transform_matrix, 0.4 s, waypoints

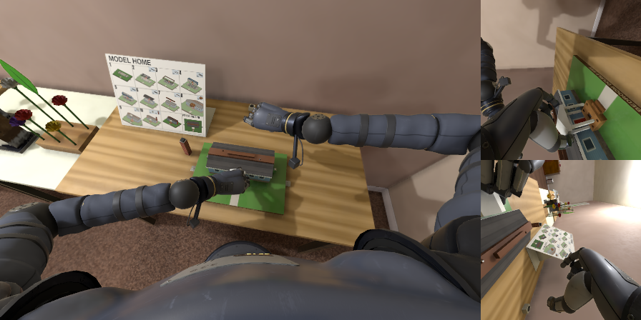R 538 -121 1012, 73 5 -68, 17 95 26, 43, tips 14 7 124, 15 86 125, 6 43 74, -10 40 66, -21 39 60. L 388 -31 907, 70 -22 -67, 30 96 -1, 34, tips 15 -11 124, 15 -77 125, 6 -44 63, -10 -42 56, -22 -42 51. Base. Camera 117 -9 1478, 51 -6 -86, -12 -99 0
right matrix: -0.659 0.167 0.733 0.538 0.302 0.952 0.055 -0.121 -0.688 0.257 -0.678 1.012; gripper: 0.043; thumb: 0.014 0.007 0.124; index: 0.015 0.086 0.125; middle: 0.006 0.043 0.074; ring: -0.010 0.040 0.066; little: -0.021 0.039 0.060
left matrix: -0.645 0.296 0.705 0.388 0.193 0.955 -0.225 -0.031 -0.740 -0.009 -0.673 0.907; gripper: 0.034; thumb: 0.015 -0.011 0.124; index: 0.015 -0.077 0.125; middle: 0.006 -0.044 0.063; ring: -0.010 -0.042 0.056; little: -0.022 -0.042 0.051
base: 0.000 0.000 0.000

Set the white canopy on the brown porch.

right index: 0.015 0.085 0.126; ring: -0.010 0.041 0.067; little: -0.022 0.039 0.059
left matrix: -0.645 0.296 0.705 0.391 0.193 0.955 -0.224 -0.034 -0.739 -0.009 -0.673 0.892; gripper: 0.019; thumb: 0.015 -0.027 0.122; index: 0.016 -0.062 0.123; middle: 0.006 -0.045 0.063; little: -0.021 -0.042 0.051
